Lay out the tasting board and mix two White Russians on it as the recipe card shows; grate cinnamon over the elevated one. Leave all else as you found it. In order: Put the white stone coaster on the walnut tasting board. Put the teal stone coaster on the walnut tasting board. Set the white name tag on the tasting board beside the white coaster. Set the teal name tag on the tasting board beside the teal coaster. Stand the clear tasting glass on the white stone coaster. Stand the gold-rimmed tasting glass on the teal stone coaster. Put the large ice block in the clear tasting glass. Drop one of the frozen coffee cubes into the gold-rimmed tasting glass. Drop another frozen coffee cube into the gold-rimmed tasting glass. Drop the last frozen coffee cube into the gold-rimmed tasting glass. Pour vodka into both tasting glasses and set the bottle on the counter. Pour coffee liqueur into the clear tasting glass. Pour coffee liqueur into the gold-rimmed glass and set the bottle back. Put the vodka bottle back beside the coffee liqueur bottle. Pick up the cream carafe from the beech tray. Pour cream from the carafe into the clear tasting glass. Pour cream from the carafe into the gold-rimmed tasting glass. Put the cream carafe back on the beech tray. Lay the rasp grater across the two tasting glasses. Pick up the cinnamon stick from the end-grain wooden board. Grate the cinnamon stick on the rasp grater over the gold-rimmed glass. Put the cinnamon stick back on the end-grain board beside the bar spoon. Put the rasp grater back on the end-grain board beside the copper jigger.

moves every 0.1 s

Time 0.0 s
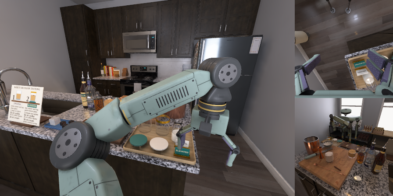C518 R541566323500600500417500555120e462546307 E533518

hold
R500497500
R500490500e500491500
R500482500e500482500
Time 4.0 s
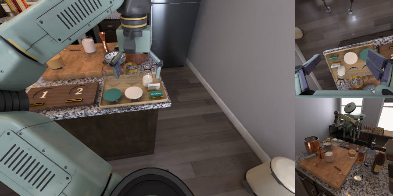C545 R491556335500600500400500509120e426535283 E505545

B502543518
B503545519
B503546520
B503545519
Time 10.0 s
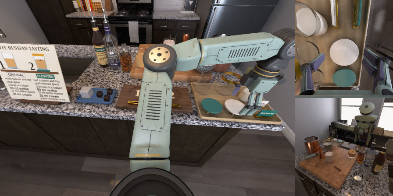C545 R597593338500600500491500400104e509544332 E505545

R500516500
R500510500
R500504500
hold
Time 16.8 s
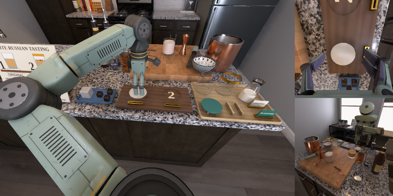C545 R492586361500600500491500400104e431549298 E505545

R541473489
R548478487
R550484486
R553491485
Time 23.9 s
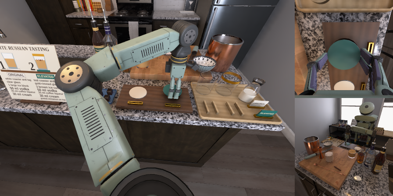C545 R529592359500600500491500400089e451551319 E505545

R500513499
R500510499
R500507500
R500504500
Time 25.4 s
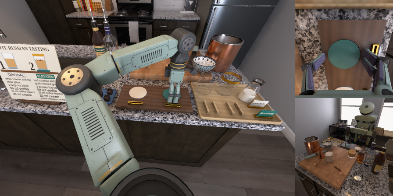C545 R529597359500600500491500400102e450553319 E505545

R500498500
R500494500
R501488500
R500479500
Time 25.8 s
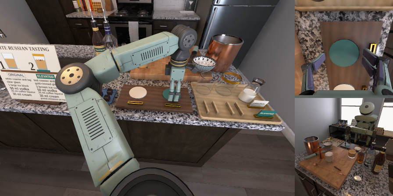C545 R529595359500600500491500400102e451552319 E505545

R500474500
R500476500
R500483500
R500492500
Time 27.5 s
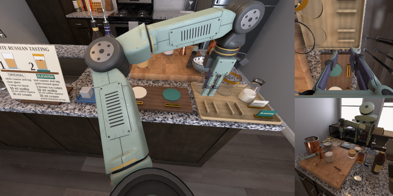C545 R559576343500600500491500400033e476537325 E505545

R551499483
R551500487
R550500492
R550500496
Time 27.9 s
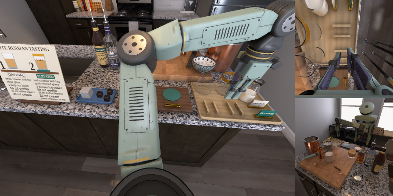C545 R583576336500600500491500400018e496534328 E505545

R550500500
R552500503
R553500506
R552500508
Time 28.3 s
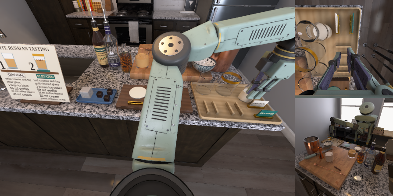C545 R605576337500600499491499400018e518535327 E505545

R552501509
R546504509501499499500
R538508507
R523511505
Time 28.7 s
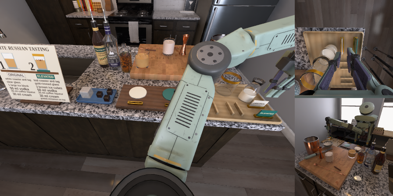C545 R622577340500600499492499400018e539539321 E505545

R511512504
R503508503
R501504501
hold
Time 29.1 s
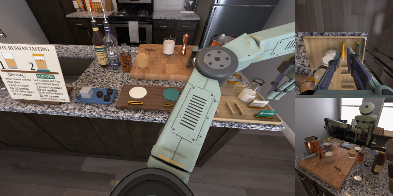C545 R627581341501600500492500400018e542541320 E505545

hold
hold
hold
R500505501
R500510501
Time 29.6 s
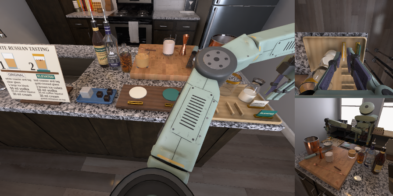C545 R627582341501600500492500400018e542542321 E505545

R499517501
R499521501500500501500
R499521500
R500517500
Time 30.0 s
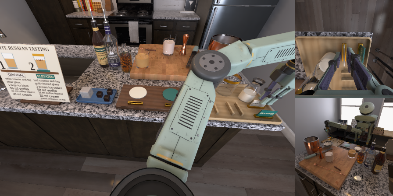C545 R627590341500600500492500400018e540545323 E505545

R500511500
R500506500
hold
R500501500
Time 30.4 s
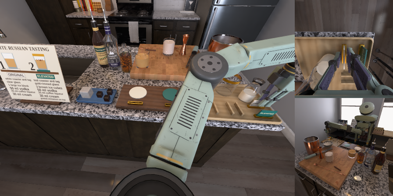C545 R627593341500600500492500400018e540546323 E505545

hold
hold
R500500500500500500482
hold
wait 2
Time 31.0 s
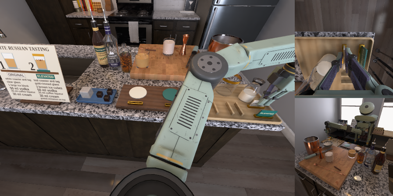C545 R627593341500600500492500400004e540546323 E505545

hold
hold
R500498500
R500495500
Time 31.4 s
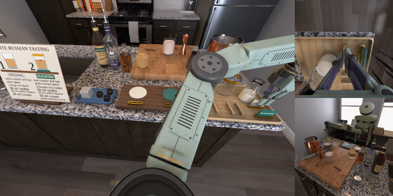C545 R627593341500600500492500400003e540546323 E505545

R500488500
R499480500
R493474500
R485474500
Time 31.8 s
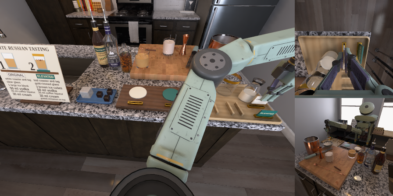C545 R627587341500600500492500400003e540543322 E505545

R473481501
R460489501
R451496501
R446499502
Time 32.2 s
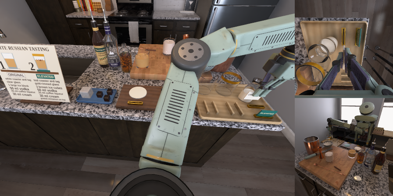C545 R611580341500600501492501400003e524538326 E505545

R444500501
R444501501
R443500501
R443500501
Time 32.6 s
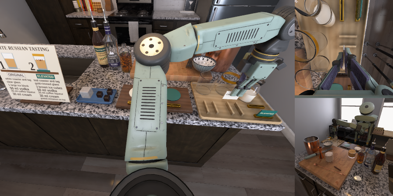C545 R591580342501600501492501400003e500536329 E505545

R445500501
R445501501
R445501501
R444500501
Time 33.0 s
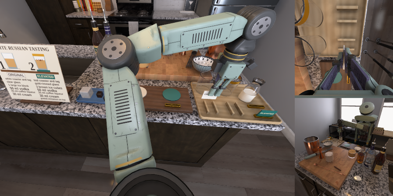C545 R565580342501600501492501400003e478537326 E505545

R443500502
R444500501
R445500501
R445500501
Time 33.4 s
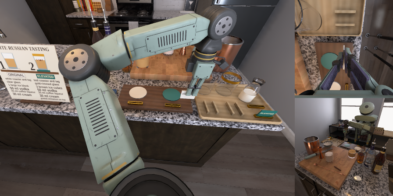C545 R542580342500600501492501400003e457540318 E505545

R444500502
R444501502
R445500501
R445500501e465501464
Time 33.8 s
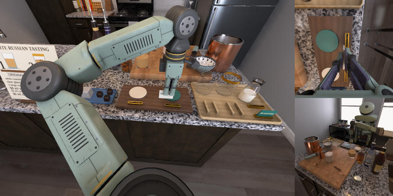C545 R521580343501600500492500400003e440546307 E505545

R445500501e468499461
R444500501e471496458
R451502501e477496462
R459505501e482500470
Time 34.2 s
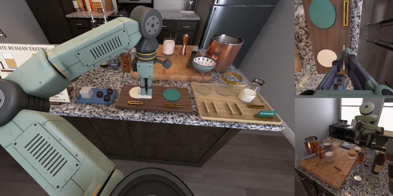C545 R496580343501600500492500400003e427545290 E505545

R472508501
R484510501
R494509500
R499507500
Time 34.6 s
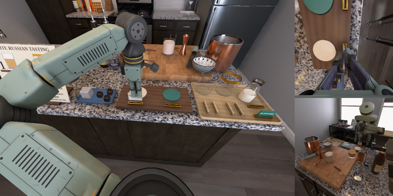C545 R488584343500600500492500400003e423548285 E505545

R500504500
hold
R500501500
hold
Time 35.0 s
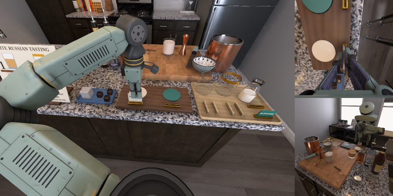C545 R488585343500600500492500400003e423548285 E505545

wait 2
R500500500
R500502499500501500500
R500504499
R499506499
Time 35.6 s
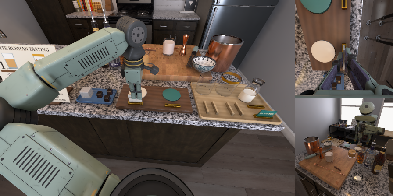C545 R488586343500600500491500400003e423549285 E505545

R499507500
R500507500
R500506500
R500504500
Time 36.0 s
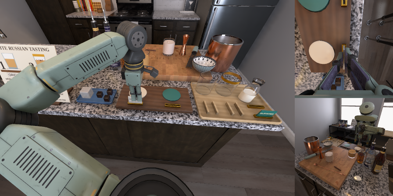C545 R487589343500600500491500400003e422550285 E505545

R500502500
hold
hold
R500500500500500500516
hold
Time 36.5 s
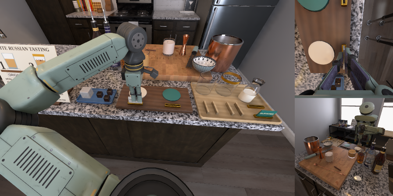C545 R487589343500600500491500400004e422551285 E505545

hold
hold
hold
hold
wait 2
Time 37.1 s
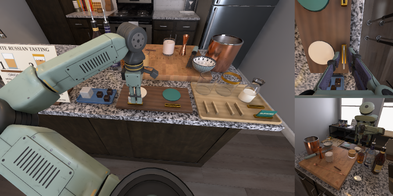C545 R488589343500600500491500400022e422551285 E505545

R500497500
R500491500
R503484500
R508478499
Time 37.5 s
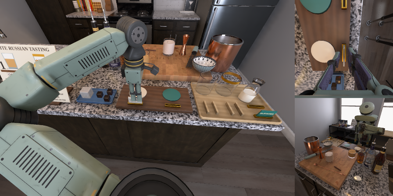C545 R488584343500600500491500400022e423549285 E505545

R521479497
R538487495
R551495494
R555500494
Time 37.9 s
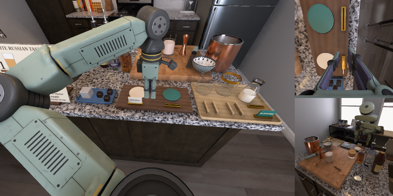C545 R502580341500600500491500400022e430542293 E505545

R556500493
R556500493
R558500493e536496536
R557500493e538500536
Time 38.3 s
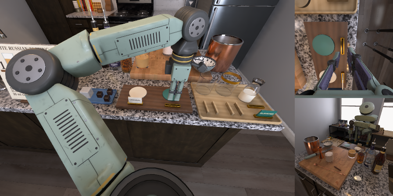C545 R528580338499600500491500400022e444536306 E505545

R558500493e542498533
R558500493e546502534
R557500493e548503531
R557500493e549500525
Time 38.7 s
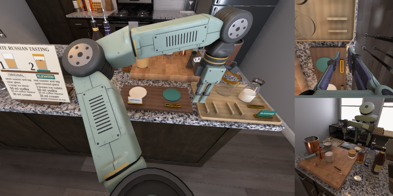C545 R553579335499600500491500400022e463537320 E505545

R558500493500500499500e553506525
R557500493e553507521
R556501494e553501514
R558500493
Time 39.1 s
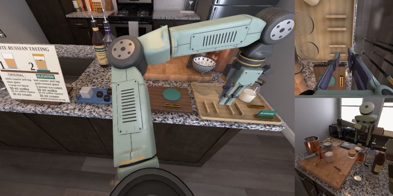C545 R577580332499600499491499400022e486538328 E505545

R557499493
R556500493
R557500493
R558500493
